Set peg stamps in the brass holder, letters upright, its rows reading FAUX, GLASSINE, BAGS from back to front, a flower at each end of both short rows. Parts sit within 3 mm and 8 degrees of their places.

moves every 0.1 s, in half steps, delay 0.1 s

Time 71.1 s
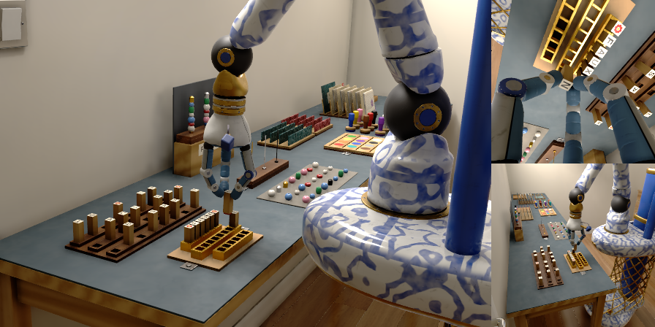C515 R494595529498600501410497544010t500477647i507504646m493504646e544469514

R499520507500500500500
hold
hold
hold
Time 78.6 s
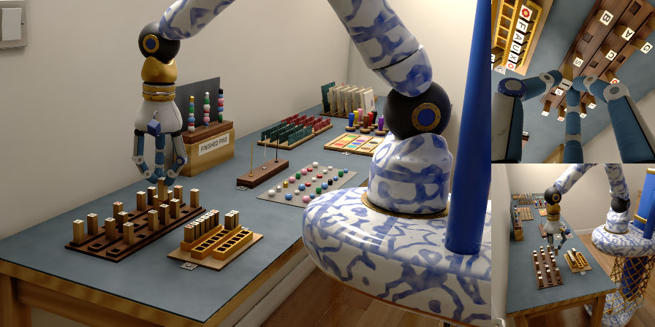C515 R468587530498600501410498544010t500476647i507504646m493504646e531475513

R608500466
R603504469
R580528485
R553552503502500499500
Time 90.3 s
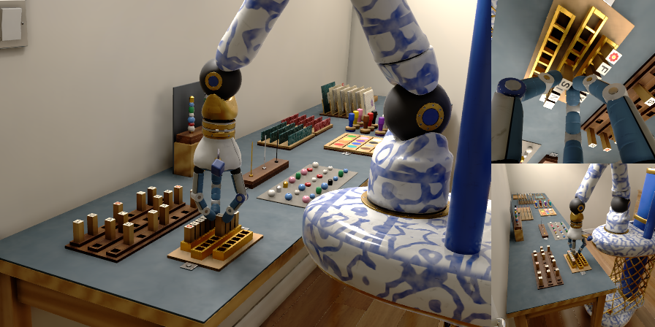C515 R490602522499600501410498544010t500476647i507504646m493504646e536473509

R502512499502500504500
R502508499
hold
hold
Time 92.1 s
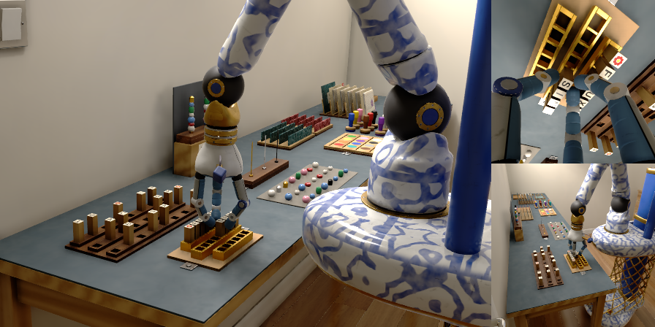C515 R490602523497600502410497544016t500472647i509505647m491505647e536472509

R460464509
R427476519
R407490524499500498500
R403498526498500496500
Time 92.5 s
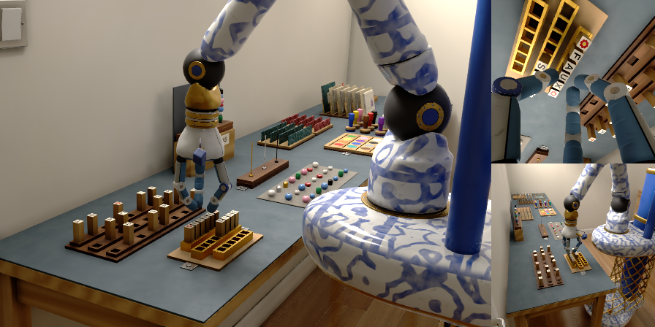C515 R476597526498600501410497544016t500472647i509505647m491505647e532475510

R413504523
R425508519497502499500
R446510513
R465512511
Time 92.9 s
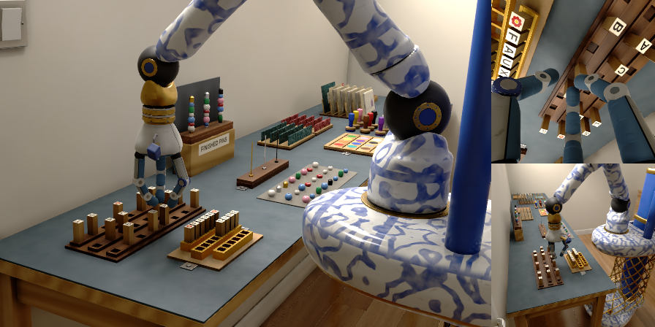C515 R460598530500600500411500545016t500472647i509505647m491505647e520484512

R485506505
hold
hold
R500500500
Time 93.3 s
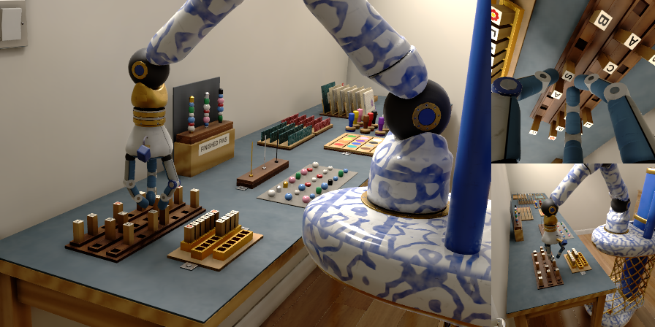C515 R458599531500600500411500545016t500472647i509505647m491505647e518485512

R500502500
R498512501
R494520501500498500500
R494522501
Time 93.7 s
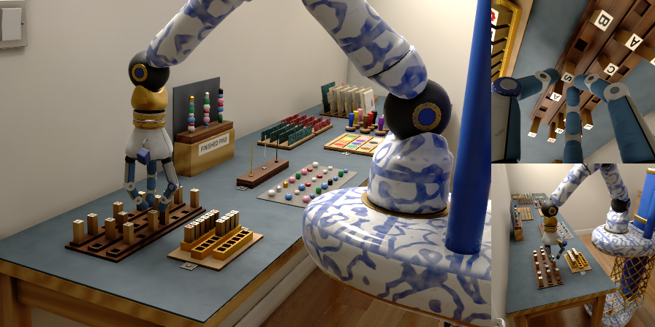C515 R457602531500600500410500545016t500472647i509505647m491505647e517486512

R498518501500500500500
hold
hold
R500500500
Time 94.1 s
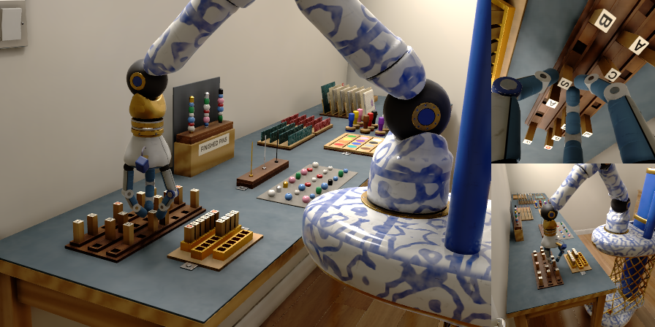C515 R457604531500600500410500544015t500472647i508504647m492504646e516488513

hold
Rt500501501i498499499m502499499
hold
Rt500502500i498499499m502499499
Rt500503500i498499499m502499499
Rt500503499i498499499m502499499
Rt500503500i498499499m502499499
Rt500503499i498499499
Rt500503499m502499499
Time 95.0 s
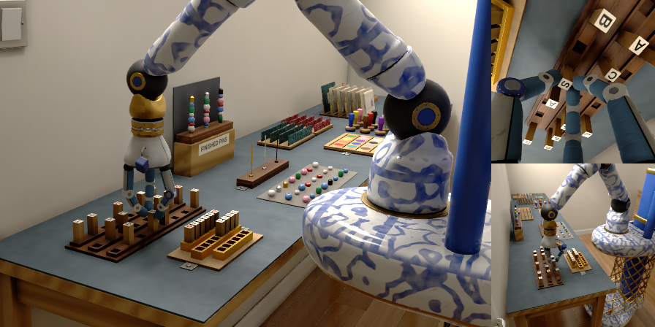C515 R457604531500600500410500545011t500476647i507504646m493504646e515488513

hold
Rt500503499
hold
hold
R500474500
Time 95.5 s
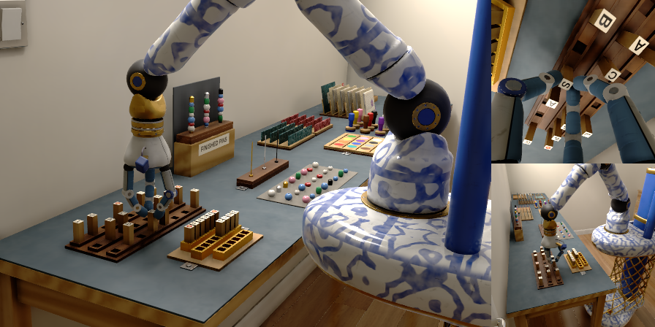C515 R457604531500600500410500545010t500477647i507504646m493504646e515488513

R504448498
R520428490
R539422479
R565446465500500500500
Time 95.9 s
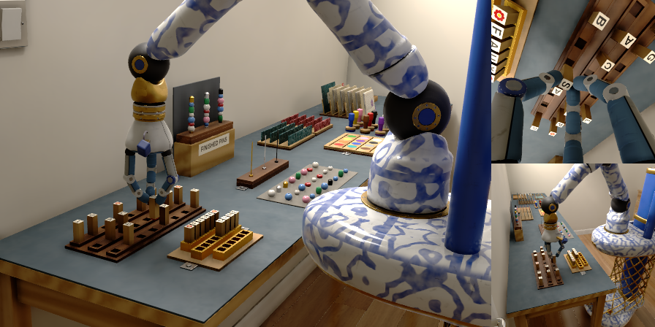C515 R460592530499600500410499544010t500477647i507504646m493504646e525479511

R589480454501500502500
R599496447
R598504449
R576528469
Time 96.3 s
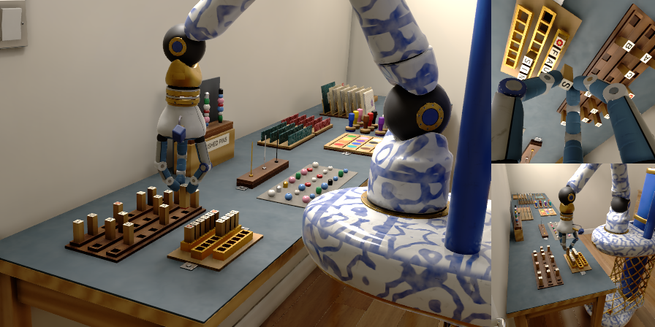C515 R481588518497600500410498545010t500477647i507504646m493504646e542470508

R549550491
R522552505
R507540510500500500500
R502522508
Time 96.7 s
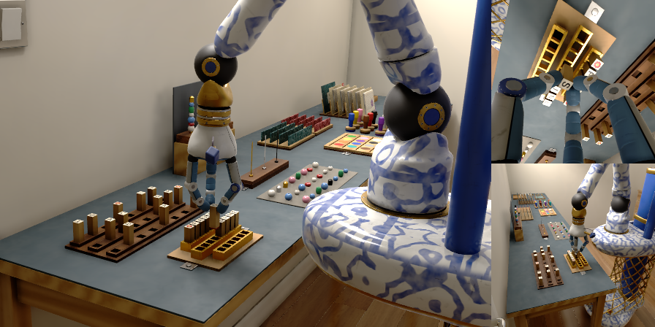C515 R488597517498600500410498544010t500477647i507504646m493504646e539471508

R499506503
hold
hold
R501502502
R501506502501498502500
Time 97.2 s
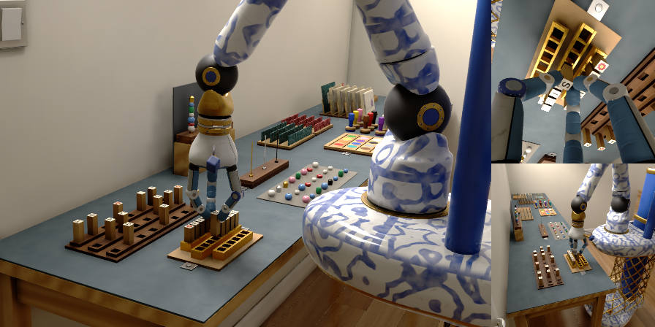C515 R488599518498600500410498544010t500477647i507504646m493504646e538472509

R501508502
hold
R500504500
R500504500
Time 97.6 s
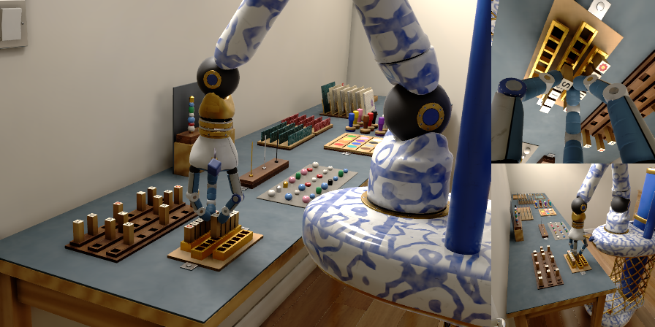C515 R488600518497600501410497544010t500477647i507504646m493504646e537472509

R500506500
R500506500
R500508500
R503510501501500502500
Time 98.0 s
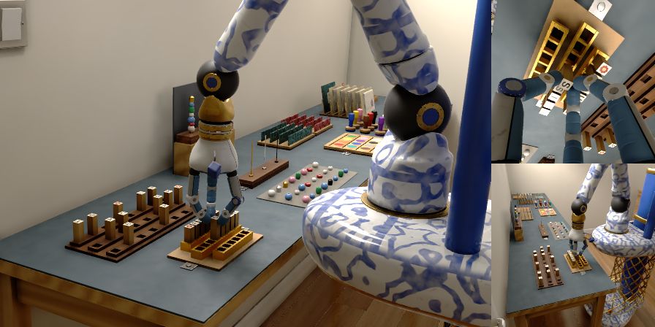C515 R488601518497600501410497544010t500477647i507504646m493504646e536473508

R503512501502500504500
R502512499
hold
hold
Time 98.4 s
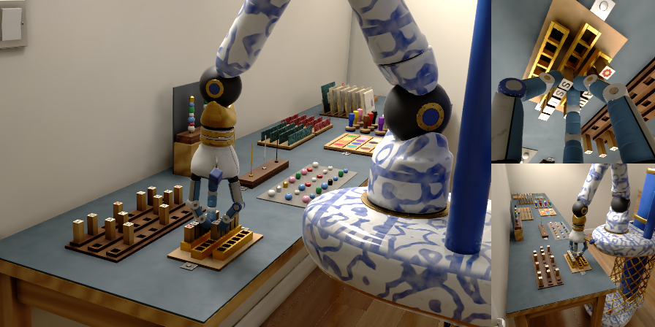C515 R488604518496600502410495543010t500477647i507504646m493504646e535473508

hold
Rt500499500i501501500m498501501
hold
Rt500499500
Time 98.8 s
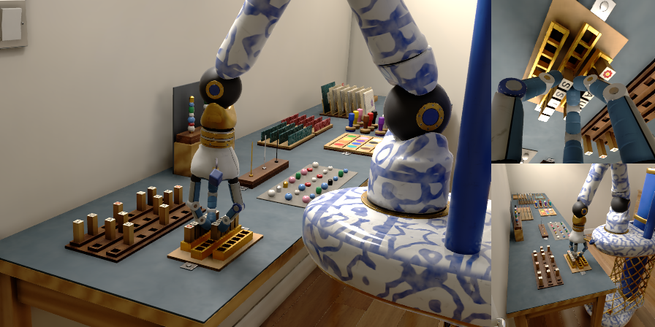C515 R488604518496600502410495543012t500476647i508505646m492505646e535473508

Rt500499500i501500500
hold
Rt500499500
Rt500499500
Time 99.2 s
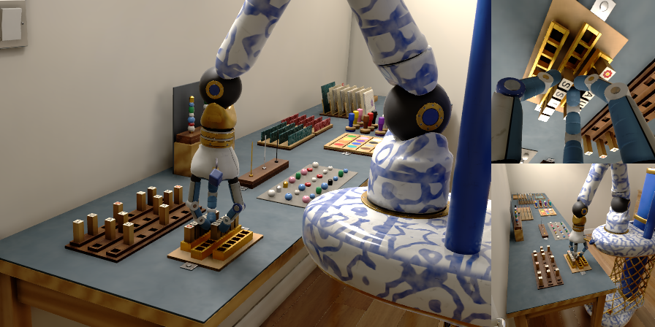C515 R488604518496600502410495544014t500475647i508505646m491505647e535473508

Rt500498500
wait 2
Rt500498500
hold
R500496500
R498478501
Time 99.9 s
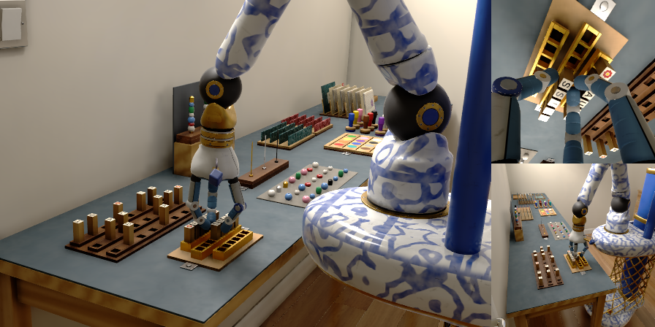C515 R488604518496600502410495544016t500471647i509505646m491505647e535473508

R491462500500502500500
R471464501498514501500e510496488
R451478500498528501500e485510483
R440492501497546499500
